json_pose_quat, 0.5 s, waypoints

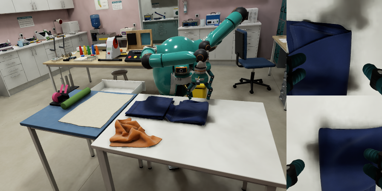R 548 -53 977, -2 -1 -100, -45 -89 2, 80, tips 0 -49 145, 12 48 146, -12 48 147. L 367 48 978, -1 -3 -100, 50 86 -4, 77, tips 0 48 146, 12 -46 147, -12 -47 147. Base. Camera 1504 -470 1476, -90 10 -41, 15 98 -10
{"right": {"position": [0.548, -0.053, 0.977], "rotation": [0.008, 0.972, -0.234, -0.010], "gripper": 0.080, "thumb": [0.000, -0.049, 0.145], "index": [0.012, 0.048, 0.146], "middle": [-0.012, 0.048, 0.147]}, "left": {"position": [0.367, 0.048, 0.978], "rotation": [0.002, -0.261, -0.965, 0.018], "gripper": 0.077, "thumb": [0.000, 0.048, 0.146], "index": [0.012, -0.046, 0.147], "middle": [-0.012, -0.047, 0.147]}, "base": [0.000, 0.000, 0.000]}

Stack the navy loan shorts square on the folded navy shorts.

{"right": {"position": [0.557, -0.036, 0.913], "rotation": [0.021, 0.969, -0.246, -0.015], "gripper": 0.062, "thumb": [0.000, -0.040, 0.145], "index": [0.012, 0.038, 0.146], "middle": [-0.012, 0.039, 0.146]}, "left": {"position": [0.377, 0.066, 0.915], "rotation": [0.005, -0.252, -0.967, 0.030], "gripper": 0.061, "thumb": [0.000, 0.040, 0.146], "index": [0.012, -0.037, 0.147], "middle": [-0.012, -0.038, 0.147]}}
